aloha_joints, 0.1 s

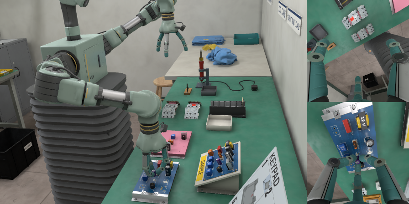R joints 108 62 -124 91 -106 84 -134, 488 -437 58, 0 0 -100, 71 -70 0, 9, tips 0 -12 146, 10 6 147, -12 7 146. L joints 121 45 -92 109 -107 126 -67, 417 212 311, 0 0 -100, 0 -100 0, 142, tips 0 82 147, 71 -41 147, -71 -41 147. Torso joints 316. Base. Camera 753 -1245 637, -27 89 -37, 96 26 -8
[2.108, 0.779, -1.605, 1.911, -1.865, 2.191, -1.172, 1.00, 0.000, 0.082, 0.147, 0.071, -0.041, 0.147, -0.071, -0.041, 0.147, 1.877, 1.074, -2.171, 1.594, -1.850, 1.465, -2.337, 0.07, 0.000, -0.012, 0.146, 0.010, 0.006, 0.147, -0.012, 0.007, 0.146, 0.316, 0.000, 0.000, 0.000]

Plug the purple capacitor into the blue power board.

[2.107, 0.779, -1.605, 1.911, -1.865, 2.191, -1.171, 1.00, 0.000, 0.082, 0.147, 0.071, -0.041, 0.147, -0.071, -0.041, 0.147, 1.867, 1.075, -2.169, 1.593, -1.852, 1.454, -2.331, 0.00, 0.000, -0.010, 0.145, 0.007, 0.004, 0.145, -0.010, 0.006, 0.145, 0.316, 0.000, 0.000, 0.000]
